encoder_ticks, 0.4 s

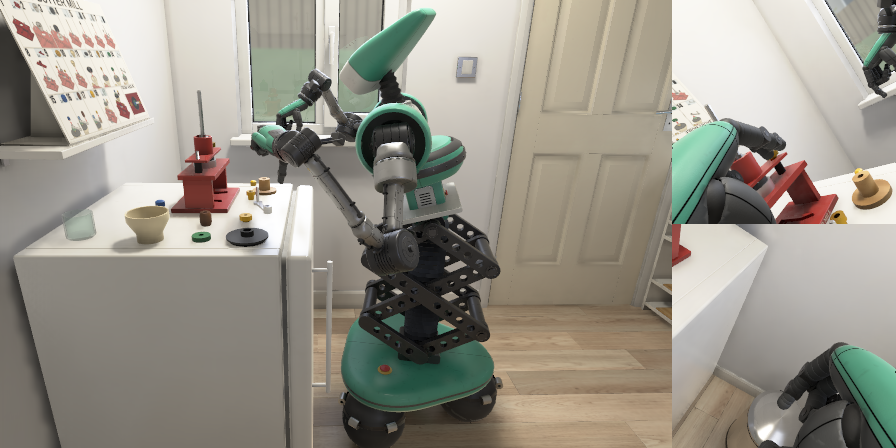R joints 85 49 -40 133 70 -100 60, 459 -104 961, -2 15 -99, 98 20 1, 17, tips 15 24 124, 15 70 125, 7 43 74, -10 41 66, -21 39 60. L joints 8 38 60 124 120 -88 -29, 377 344 991, 38 -59 -71, -51 51 -69, 96, tips 15 12 123, 24 -106 124, 6 -106 125, -10 -40 66, -22 -39 59. Torso joints 119. Base. Camera 56 1368 1219, 15 -93 -35, -99 -16 2
3018,2607,1597,3561,2847,914,2730,17,15,24,124,15,70,125,7,43,74,-10,41,66,-21,39,60,2138,2479,2734,3457,3416,1049,1717,96,15,12,123,24,-106,124,6,-106,125,-10,-40,66,-22,-39,59,119,0,0,2048

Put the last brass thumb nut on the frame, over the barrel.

3018,2607,1597,3561,2847,914,2730,17,15,25,124,15,70,125,7,43,74,-10,41,66,-21,39,60,2106,2545,2724,3446,3334,1028,1723,74,15,-5,124,24,-89,126,6,-93,125,-10,-40,66,-21,-39,59,119,0,0,2048
